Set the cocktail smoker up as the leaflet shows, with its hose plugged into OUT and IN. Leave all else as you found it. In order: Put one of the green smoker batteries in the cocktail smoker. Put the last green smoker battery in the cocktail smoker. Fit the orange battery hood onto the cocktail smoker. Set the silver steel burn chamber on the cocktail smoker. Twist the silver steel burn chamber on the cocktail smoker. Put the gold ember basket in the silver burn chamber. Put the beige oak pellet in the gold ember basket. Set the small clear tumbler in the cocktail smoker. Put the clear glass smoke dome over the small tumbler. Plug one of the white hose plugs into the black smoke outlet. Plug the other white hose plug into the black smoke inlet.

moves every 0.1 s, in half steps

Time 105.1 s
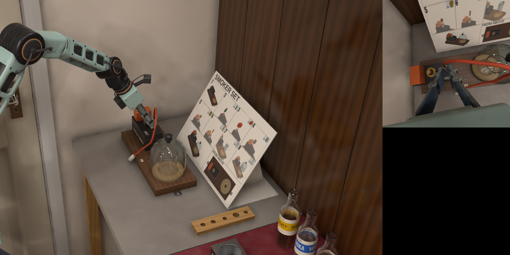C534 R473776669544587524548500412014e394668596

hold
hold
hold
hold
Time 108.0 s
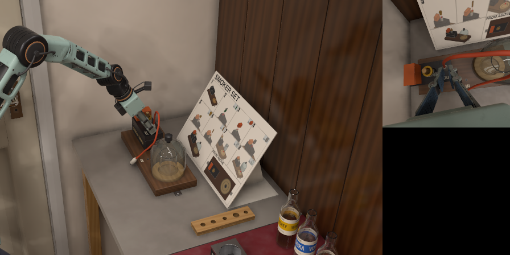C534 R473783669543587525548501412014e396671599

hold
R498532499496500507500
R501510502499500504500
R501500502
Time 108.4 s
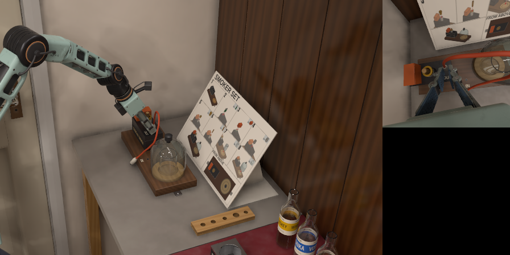C534 R473783669542587525548501412014e396670598

R501496502
R501494502
hold
hold
R501494502499500498510
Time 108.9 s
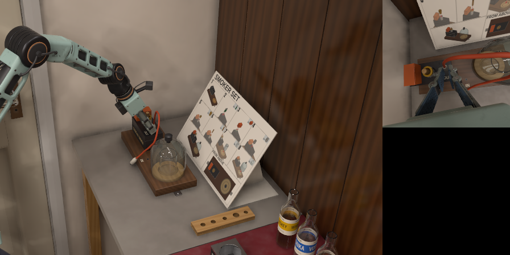C534 R473783669541588524548502412014e397670598

R501494502499500498507
R501496502502500499500
hold
R494492493
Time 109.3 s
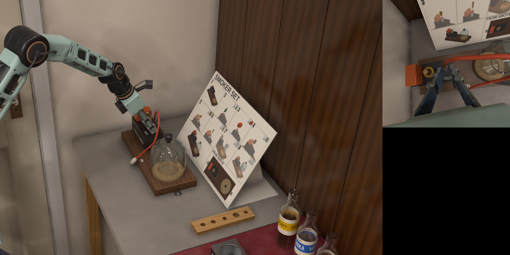C534 R473782670541588524548502412021e396670598

R480468489
R472462473504506513511
R466478453512514536500
R469504432518520549500
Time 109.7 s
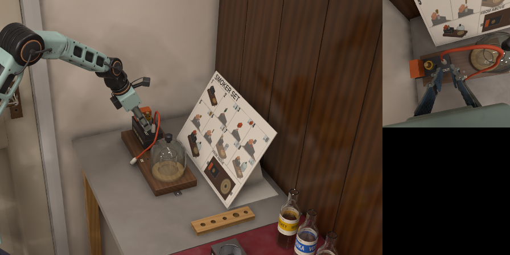C534 R467776664532591526543511410030e397665588

R467526420517518547500
R468548422517516545500
R471568431518518549500
R477576456515514539500e575546442
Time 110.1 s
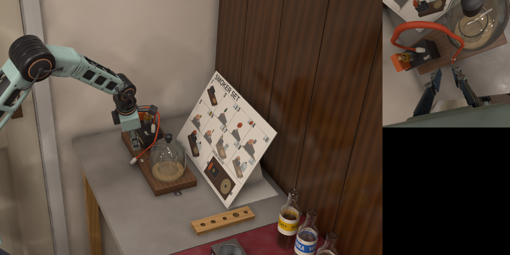C534 R461782650509593535525532409032e408667571

R486576487507506519500e556546478
R491558505502502506500
R495528505
hold
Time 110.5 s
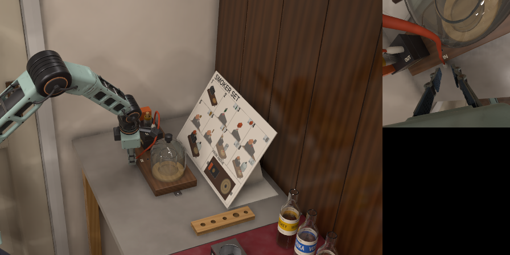C534 R458796647498592540516540410032e416674568

hold
hold
R503516510501500498494
R503530518501502498500
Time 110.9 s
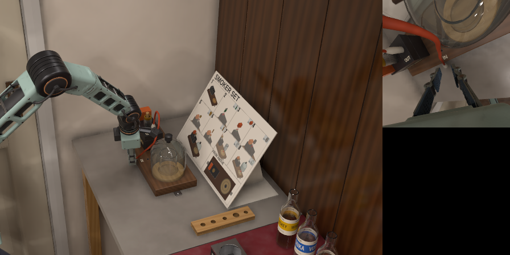C534 R458797647499591540516540410031e417675569

R500532516501502498500
R501518510501500498483
R499508502500500500500
hold
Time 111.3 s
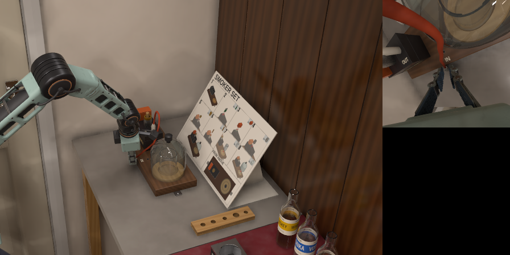C534 R458801651500591542516541410015e419677571

hold
hold
R500510494498500501494
R502508493
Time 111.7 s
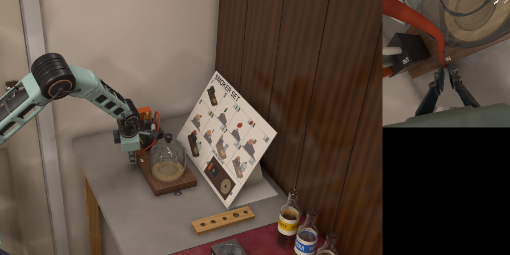C534 R458801651500591542516542410014e419677571

R504492491
R505472488493500498500
R508458498488496478500
R515460502480490458500
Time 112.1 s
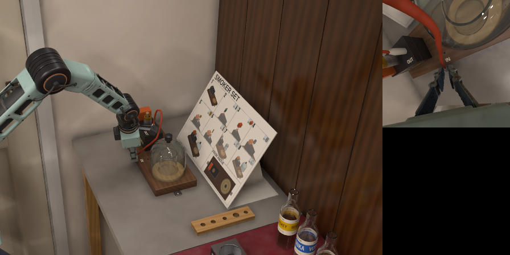C534 R460796649505592538520536409014e413672573

R529464507477488448500
R540464510477488446500
R538476510478490450500
R530490510482492457500e421502590
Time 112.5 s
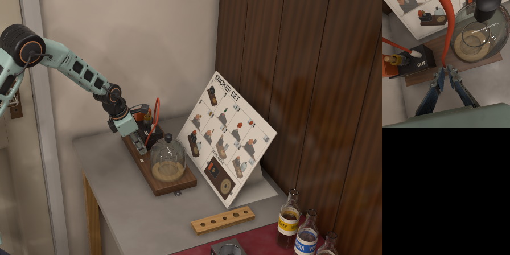C534 R467790650537590523537509407014e394665592

R519506507489496474500e453510563
R507518502e483514536
R502516499
hold
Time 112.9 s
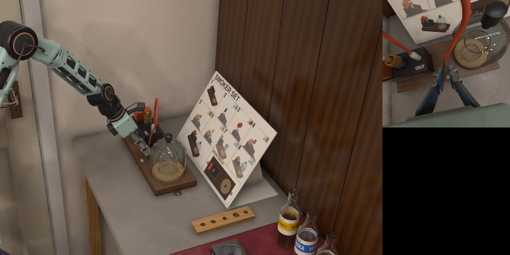C534 R469792651546587520539500408014e388667601

hold
R500502500
hold
hold
hold
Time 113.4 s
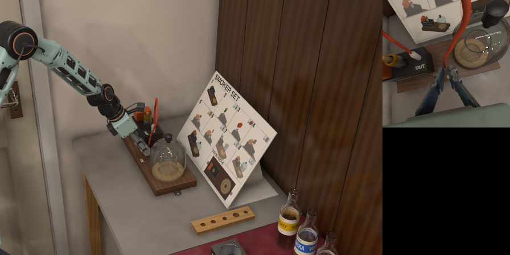C534 R469793651546587519539500408014e388668601

R498502499499498496500
R497504497496500495500
R496506499497500497500
R498506501
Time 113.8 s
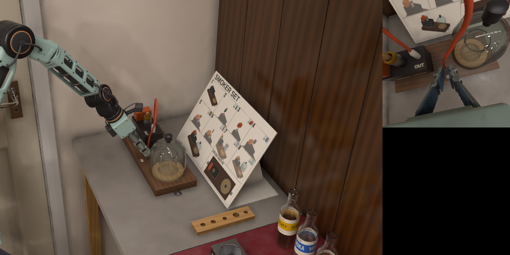C534 R469793651548586518539498408014e386668603

R502512499
R500516500
R500512500
hold
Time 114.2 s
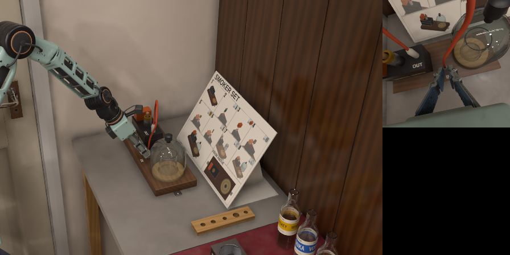C534 R469795651548586519539498408014e386669605

hold
R500508500500500500500
R500514500
R498524499499500502500
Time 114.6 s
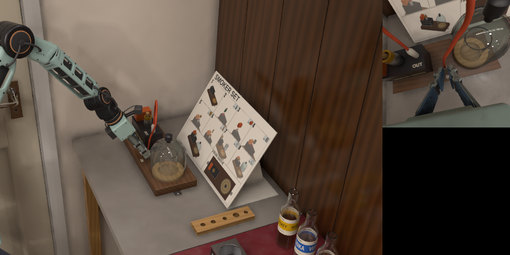C534 R469795651549585519539498408014e385669606

R497532497497500505500
R496538495495500505500
R496548493
R495556489494500508500
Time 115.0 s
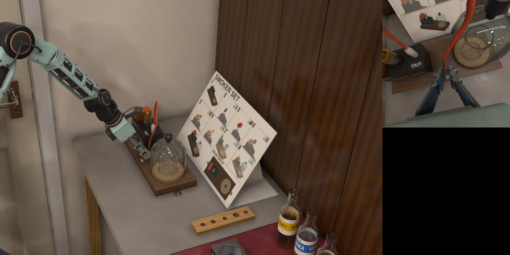C534 R469797651549585519539498408014e386671607

R492558488
R493548490
hold
hold
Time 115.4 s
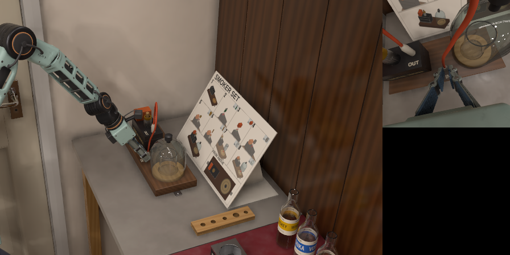C534 R469799650549585520539499408014e386672608

hold
R498524494493500504500
R500508500496500501500
R502500499
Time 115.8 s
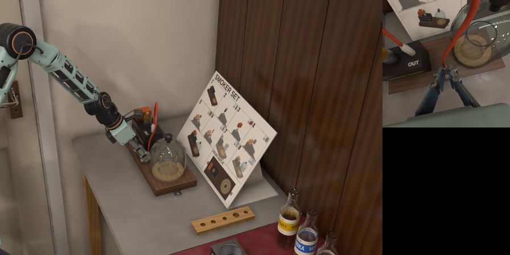C534 R469799650549585519539498408014e386672608

R502496499
R502494499
hold
hold
R500494500499500498511
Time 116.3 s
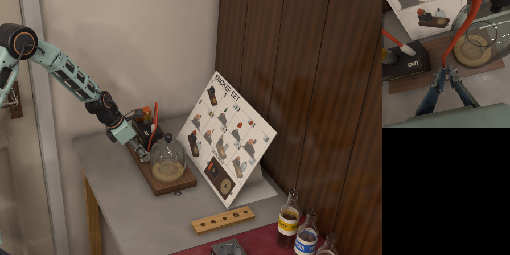C534 R469799651548586519540498408014e387671607

hold
hold
hold
R491492498
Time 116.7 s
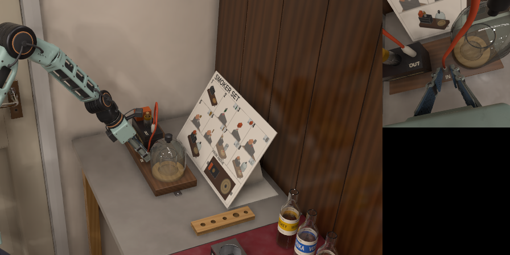C534 R469798650549585519539498408025e386671607

R479470491
R467446486500502500525
R462430482
R463422485
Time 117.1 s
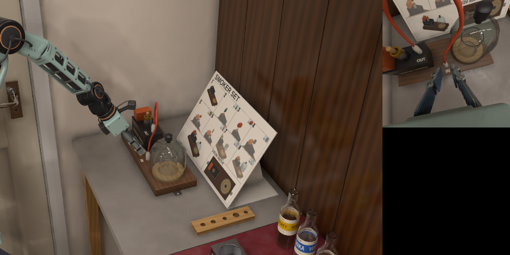C534 R464789649549585519539498408027e379663600

R469420486
R477438492
R491474496
R500496500
